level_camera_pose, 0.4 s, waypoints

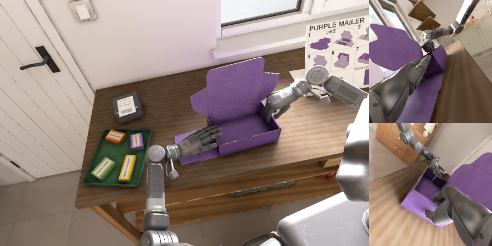R 252 717 596, -25 97 -5, -95 -25 -20, 0, tips 15 38 124, 17 56 126, 6 45 63, -10 43 56, -22 42 51. L -12 778 503, 60 78 18, -68 61 -41, 29, tips 56 -104 74, 26 -142 98, 4 -153 102, -18 -145 97, -40 -122 85. Base. Camera 770, -11 75 65, 99 14 0
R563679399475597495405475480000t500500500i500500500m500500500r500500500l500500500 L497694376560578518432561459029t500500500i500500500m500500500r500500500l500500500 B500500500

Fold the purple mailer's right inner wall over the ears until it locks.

R563685398473596494406472480000t504515495i503484493l501499501 L497698375557581515430557457014i500512512r496505506
